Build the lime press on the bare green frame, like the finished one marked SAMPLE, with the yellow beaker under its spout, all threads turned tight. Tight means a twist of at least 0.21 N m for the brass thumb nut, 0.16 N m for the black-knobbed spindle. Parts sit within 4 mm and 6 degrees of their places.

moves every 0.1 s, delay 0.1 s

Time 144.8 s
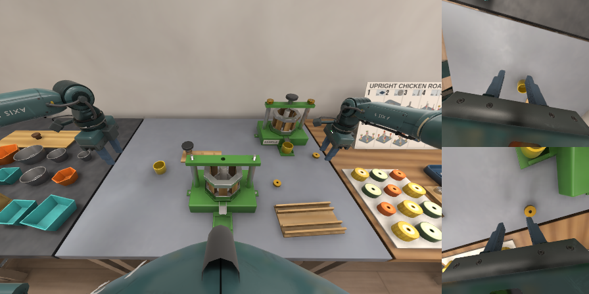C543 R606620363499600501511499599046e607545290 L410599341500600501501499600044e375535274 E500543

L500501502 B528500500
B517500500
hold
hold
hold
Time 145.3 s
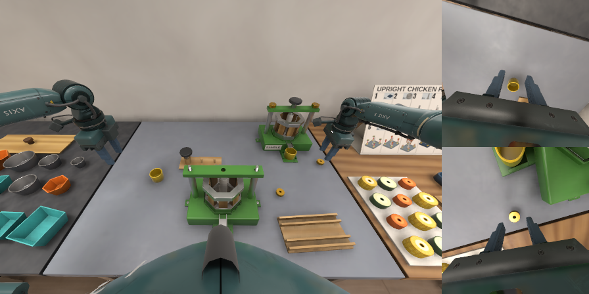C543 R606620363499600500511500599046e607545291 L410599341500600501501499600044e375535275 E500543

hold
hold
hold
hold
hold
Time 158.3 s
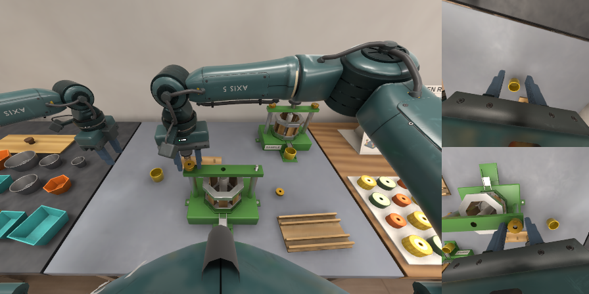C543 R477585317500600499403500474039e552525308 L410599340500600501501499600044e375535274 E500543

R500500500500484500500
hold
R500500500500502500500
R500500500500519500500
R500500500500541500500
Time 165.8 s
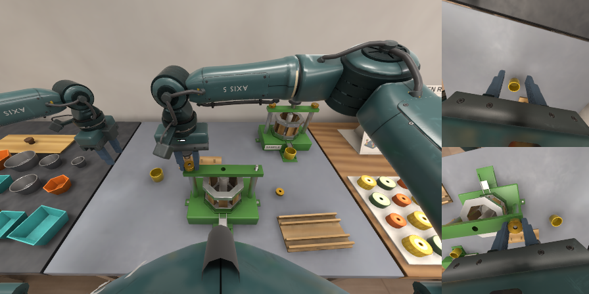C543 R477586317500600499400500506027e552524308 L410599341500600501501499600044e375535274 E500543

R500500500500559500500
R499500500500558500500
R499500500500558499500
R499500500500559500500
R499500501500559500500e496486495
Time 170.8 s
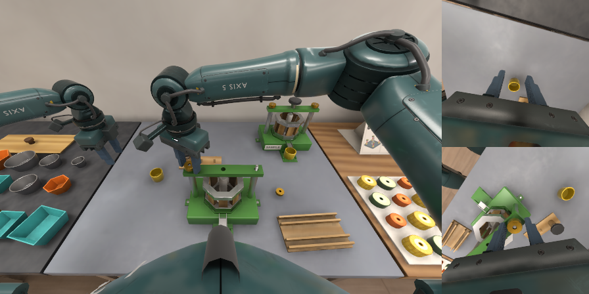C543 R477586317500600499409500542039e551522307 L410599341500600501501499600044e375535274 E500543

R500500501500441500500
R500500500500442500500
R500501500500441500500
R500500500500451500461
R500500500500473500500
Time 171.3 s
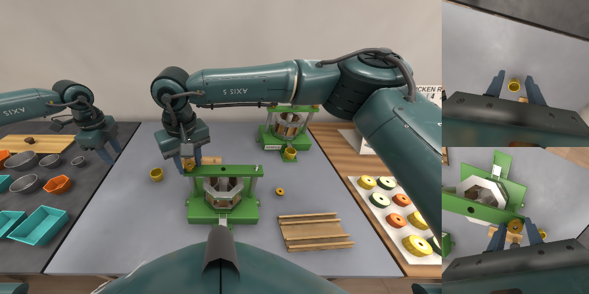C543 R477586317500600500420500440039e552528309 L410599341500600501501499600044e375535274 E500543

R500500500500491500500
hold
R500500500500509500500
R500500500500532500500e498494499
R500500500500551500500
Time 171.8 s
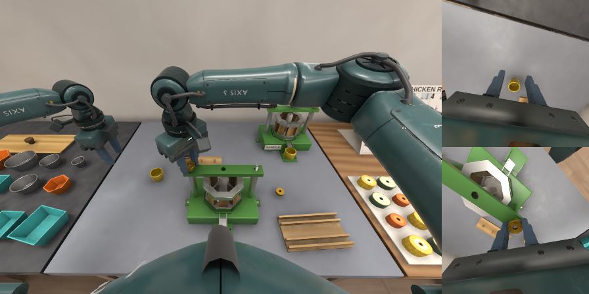C543 R477586317500600500434500425027e552528309 L410599341500600501501499600044e375535274 E500543

R500500500500558500500
R500500500500558500500e499491498
R500500500500559500500
R500500500500558500500
R500500500500558500500
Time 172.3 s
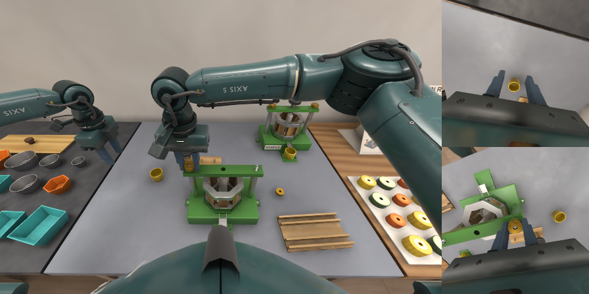C543 R477586317500600499401500517027e552524308 L410599341500600501501499600044e375535274 E500543

R499500500500559500500e497489497
R499500500500559500500
R499500500500559500500
R499500500500559499500
R499500501500558499500e495487495
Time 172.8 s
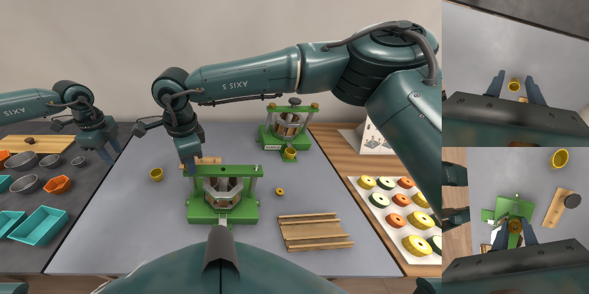C543 R477586317500600499469501595027e551519307 L410599341500600501501499600044e375535274 E500543

R499500501500559500500
R499500501501559500500
R499500501501559500500
R499500501501559500500
R499500501501559500500e493484492
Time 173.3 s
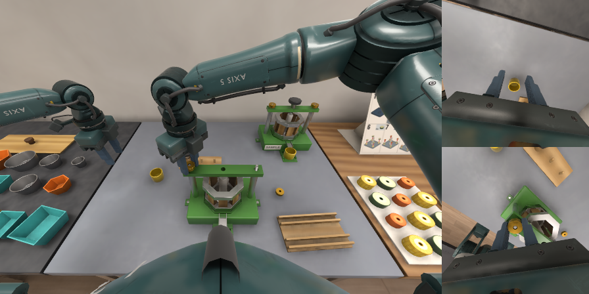C543 R477586317500600499570501572027e549513304 L410599341500600501501499600044e375535274 E500543

R499500502501559499500
R500500502501559499500
R500500502500558500500
R500500502500558499500
R500500502501559499500e488482487
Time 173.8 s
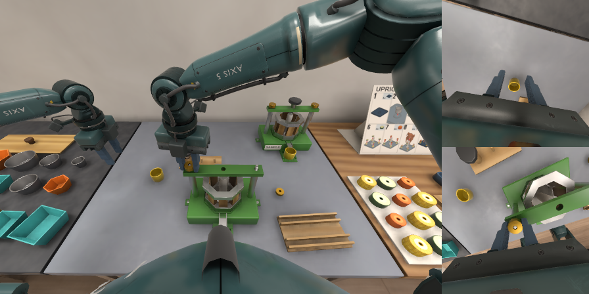C543 R477586317499600499596500472027e546505300 L410599341500600501501499600044e375535274 E500543

R500500502501559499500
R500500501500559499500
R501500501500558499500
R501500501500550499500
R501500501500527499500
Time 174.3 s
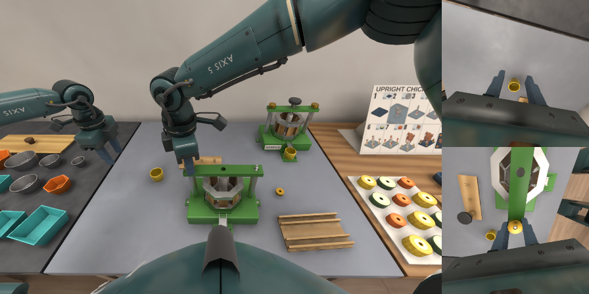C543 R477586317500600499520499402027e540497293 L410599341500600501501499600044e375535274 E500543

hold
R501500501500501500500
hold
hold
R501500501500500500512
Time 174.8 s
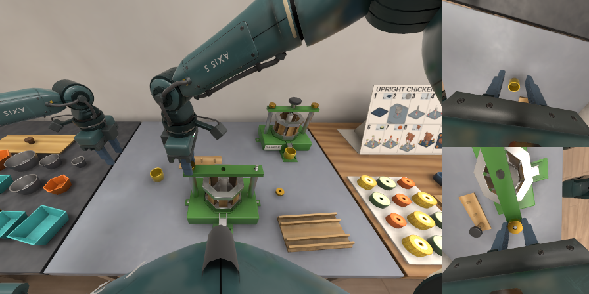C543 R477587317500600499495499400027e538495292 L410599341500600501501499600044e375535274 E500543

hold
hold
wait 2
R500500500500499500500
R499500500500490500500
R499500499500468500500
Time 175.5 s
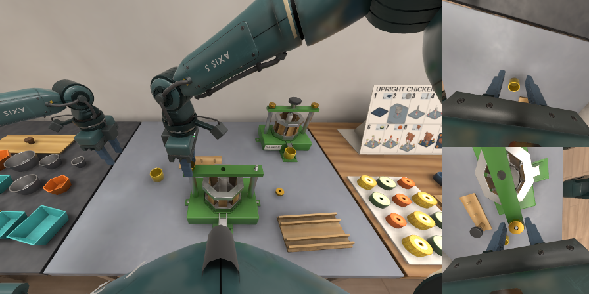C543 R477586317500600499495499400039e538495292 L410599340500600501501499600044e375535274 E500543

R500500500500449500500
R501500500500442500500
R500500500500441500500
R500501500500441500500
R500501500500441500500
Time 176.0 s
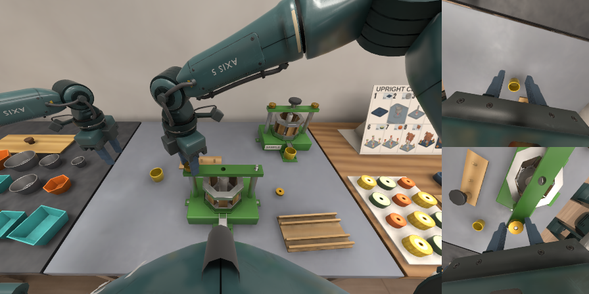C543 R477586317500600500573500432039e543501297 L410599341500600501501499600044e375535274 E500543

R500500500500441500500
R500500500500441500500
R500500500500441500500
R500500500500441500500e505512506
R500500500499441500500
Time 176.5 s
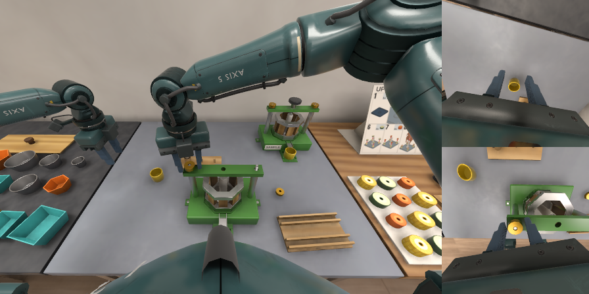C543 R477586317500600500594500534039e548510303 L410599341500600501501499600044e375535274 E500543

R499500499499441500500
R500500500500441500500
R500500500500440500500
R500500500500441500500e503510504
R500501500500441500500
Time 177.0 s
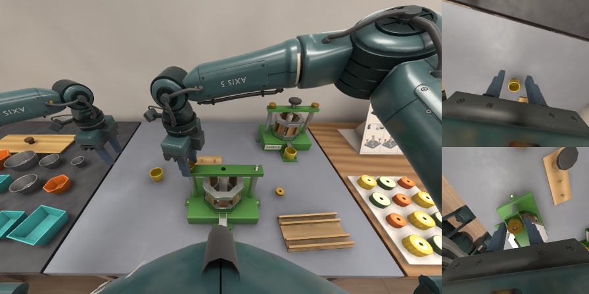C543 R477586317500600499513501599039e550517306 L410599341500600501501499600044e375535274 E500543

R500501500499441500500
R500500500499441500500
R500500500500441500500
R500500499500449500461
R500500500500472500500
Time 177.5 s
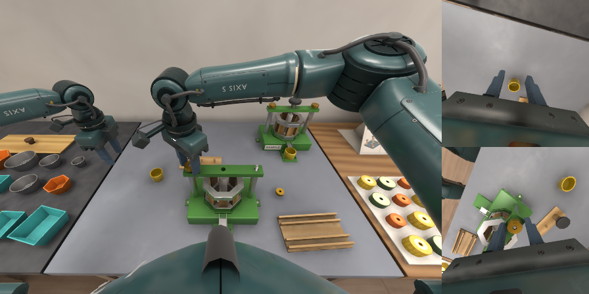C543 R477587317500600499418501557039e551523308 L410599340500600501501499600044e375535274 E500543

hold
hold
hold
hold
R500500501500508500500e499496499
R500500501500529500500
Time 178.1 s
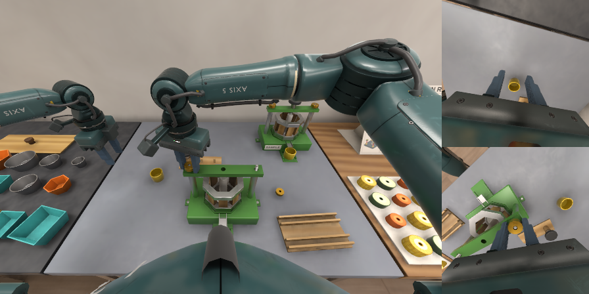C543 R477587317500600499406501535029e551524308 L410599341500600501501499600044e375535274 E500543

R500500501500547500500
R500500501500554500500
R500500501500555500500e498487496
R500500501500555500500
R500500501501555500500
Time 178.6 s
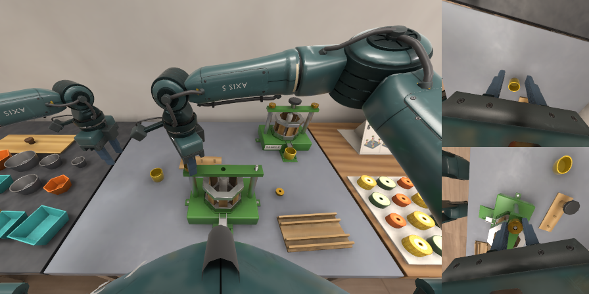C543 R477587317500600499458501591029e551520307 L410599341500600501501499600044e375535274 E500543

R500500501501556500500
R500500501500556500500
R500500501500555499500
R500500501500555499500
R500500501501555500500e494484493
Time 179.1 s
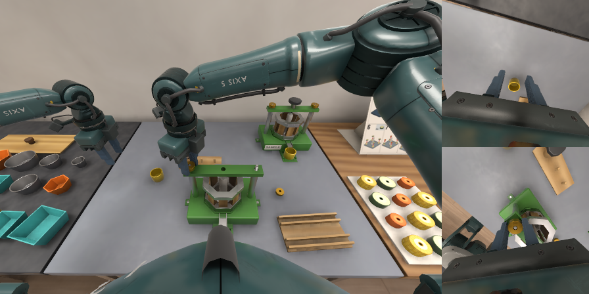C543 R477587317500600499555501583029e550514305 L410599341500600501501499600044e375535274 E500543

R500500501501550500500
R500500501501537499500
R500500501500525499500
R500500501500520500500
R500500501500520500500
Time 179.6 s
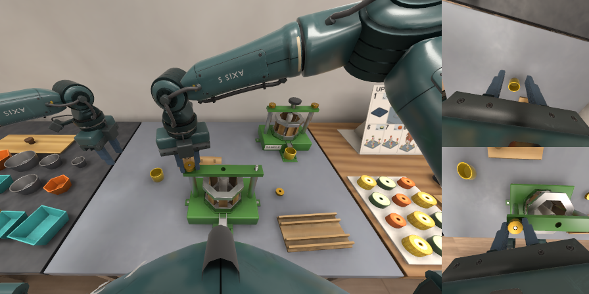C543 R477587317500600499598501521029e547509302 L410599341500600501501499600044e375535274 E500543

R500500501500520500500
R500500501500520500500
R500500501500520500500
R500500501500520500500
R500500501500519499500
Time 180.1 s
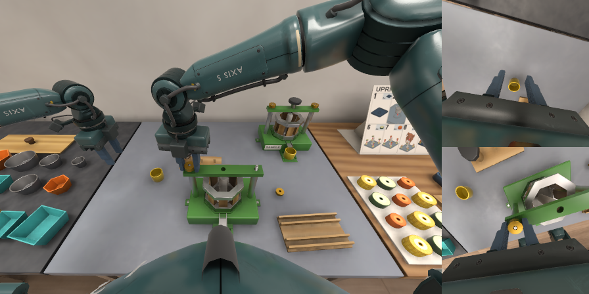C543 R477587317499600499599500483029e546506301 L410599341500600501501499600044e375535274 E500543

R500500501501519499500
R500500501501520500500
R500500501500520500500
R500500501500520500500
R500500501500520500500
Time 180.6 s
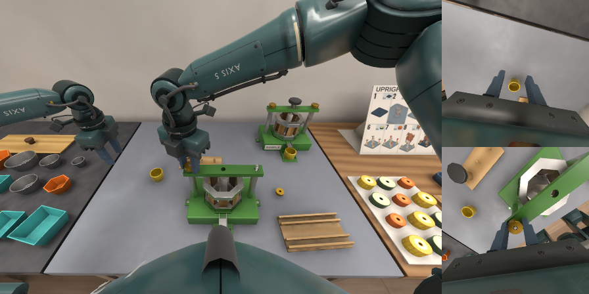C543 R477587317500600499586500449029e545504299 L410599341500600501501499600044e375535274 E500543

R500499501500520500500
R500499501500519500500
R500499501500519500500
R500499501500520500500
R500499501500520500500
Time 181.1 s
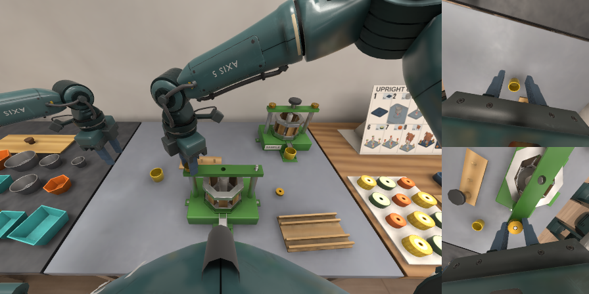C543 R477587317500600499562500421029e543501297 L410599341500600501501499600044e375535274 E500543

R500499501500520500500
R500499501500521500500
R499499500500518500500
R499500500500513500500
R499500501500508500500
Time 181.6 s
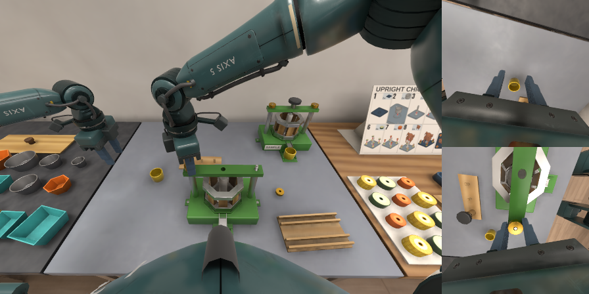C543 R477587317500600499530499405028e541498295 L410599341500600501501499600044e375535274 E500543

R500500501500506500500
R499500501500506500500
R499500501500506500500
R499500501500505500500
R500500500500500500500
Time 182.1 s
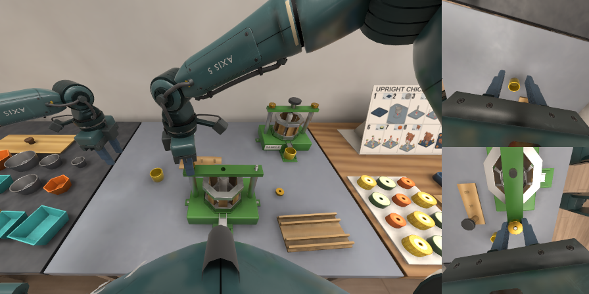C543 R477587317500600499517499401027e540497294 L410599341500600501501499600044e375535274 E500543

hold
hold
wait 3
R500500500500502500500
R500500500500504500500
R500500500500504500500
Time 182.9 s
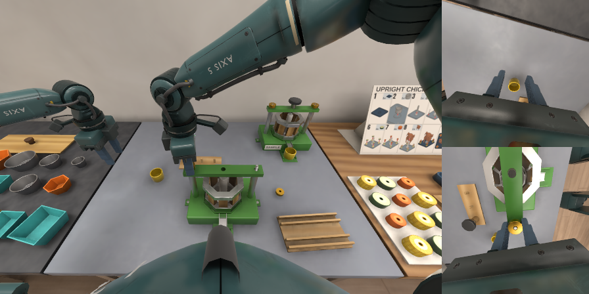C543 R477587317500600499515499401027e540497294 L410599341500600501501499600044e375535274 E500543

hold
hold
R500500500500502500514
hold
hold
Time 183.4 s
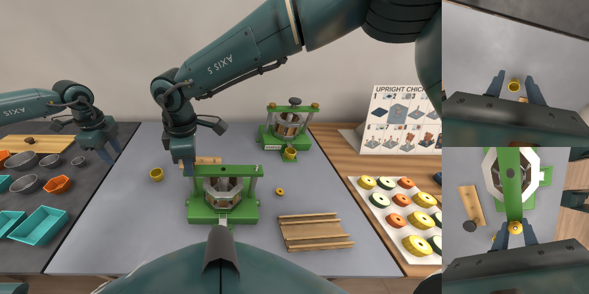C543 R477587317500600499512499401030e540497294 L410599341500600501501499600044e375535274 E500543

hold
hold
hold
R500492500500499500500 L508502504500495500524
R502484501500497500505 L518504508500488500500
R509482506500491500500 L533508515500478500500
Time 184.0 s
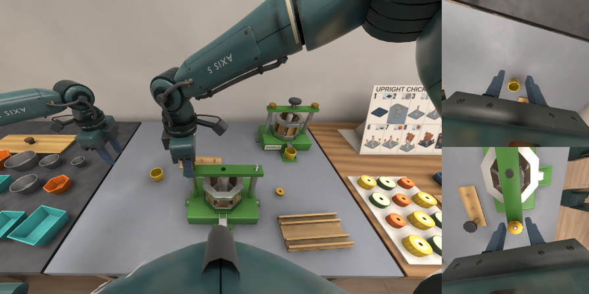C543 R478586317500600499512499401041e540496293 L411599341500600501498499600049e376535275 E500543

R520486510500482500500 L546511521500470500500
R533492516500469500500 L554513525500465500500
R544496520500458500500 L558513527500462500500
R549500521500453500500 L558514526500462500500e545504537
R551503519500452500500 L557514525500462500500e548504533
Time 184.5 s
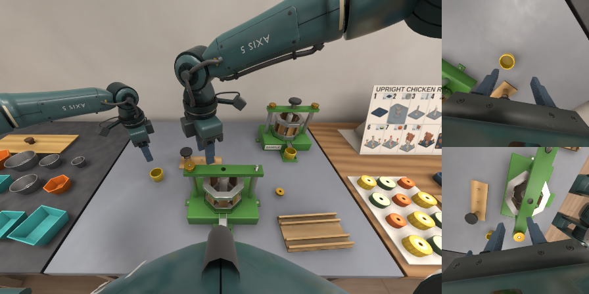C543 R491579323500600500553500415046e555497296 L436605352500600500446500584068e392536293 E500543

R552507515500451500500 L552512523501465500500e547507528
R552509511500451500500 L544510520501471500500e542508521
R552512506500451500500 L531507515501479499500e530506513
R552515502500451500500 L519504509500487499500
R553520497500451500500 L508502504500494500500
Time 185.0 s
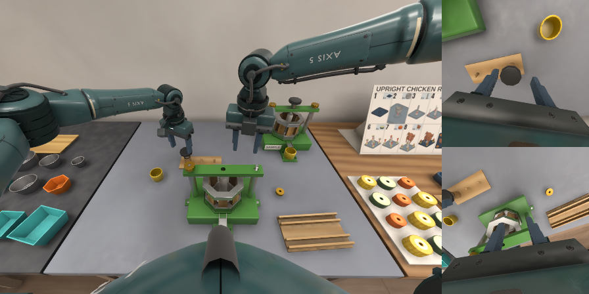C543 R518583330499600500599501489046e582506296 L461611363501600500409500541068e415539306 E500543

R553525494500452500500
R550531492500455499500
R545538492500459499500e534522483
R535547493500468500500e522523490
R523554495500479500500e515530497
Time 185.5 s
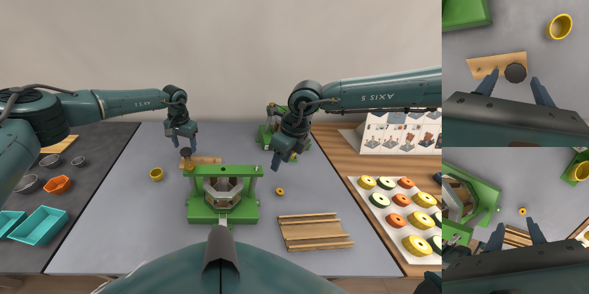C543 R546598328499600500574501568046e605519288 L463612364501600500407500536068e417540307 E500543

R512556497500489500500e507535504
R504551500
R500538500
R499524500
R499510500
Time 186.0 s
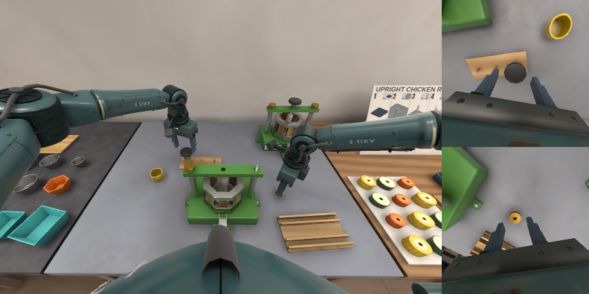C543 R552625326499600499559501581046e608534289 L463612364501600500407500537068e417540307 E500543

hold
R500500500
hold
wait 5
R500506499e502507499
R500513499e500515501
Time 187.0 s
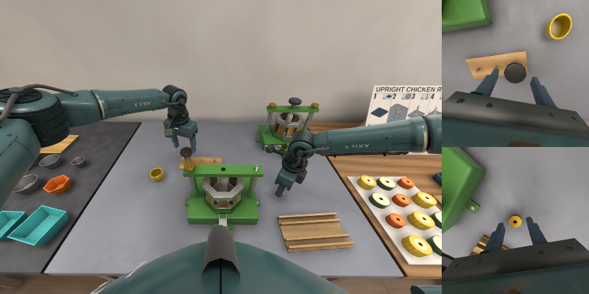C543 R552628326499600500559501581046e607535290 L463612364501600500407500537068e417540307 E500543

R500515499e500513501 L500500500
R500512500e498510502
R500507500e499504501 L499501499
Re500501500
L500500500
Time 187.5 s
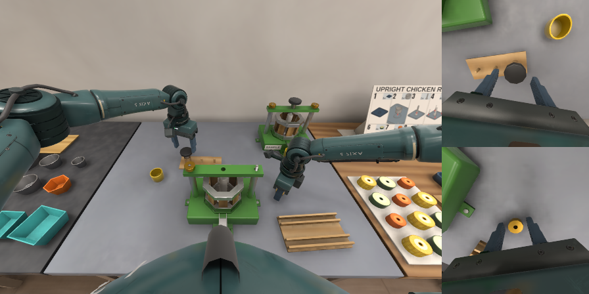C543 R552634326499600500559501581046e607541290 L463612364501600500407500537068e417540307 E500543

hold
R500500500500501500460
R500500500500501500460
R500500500500500500460
R500500500500499500466
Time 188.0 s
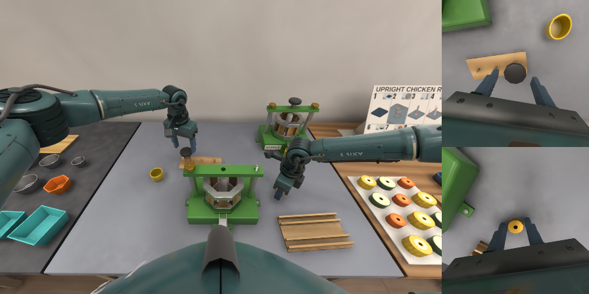C543 R552634326499600500560501580034e607541290 L463612364501600500407500537068e417540307 E500543

hold
hold
R500499500
R500490501
R499478501500498500500
